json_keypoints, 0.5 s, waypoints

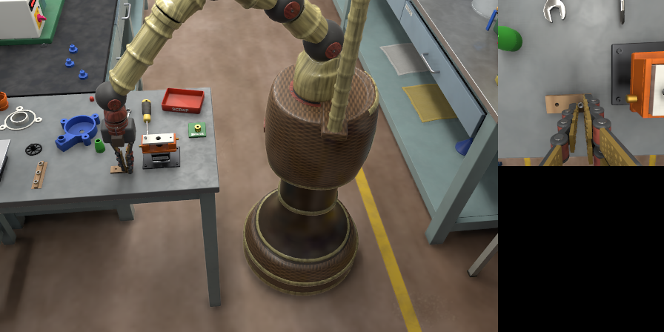R 613 342 877, 2 0 -100, -98 -22 -2, 7. Base. Camera 140 1290 1974, 6 -67 -74, -99 -11 2
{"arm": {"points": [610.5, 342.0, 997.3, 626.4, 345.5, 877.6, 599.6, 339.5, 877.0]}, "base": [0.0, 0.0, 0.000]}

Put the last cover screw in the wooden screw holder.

{"arm": {"points": [610.8, 342.0, 997.4, 631.7, 346.6, 877.8, 595.0, 338.4, 877.0]}}
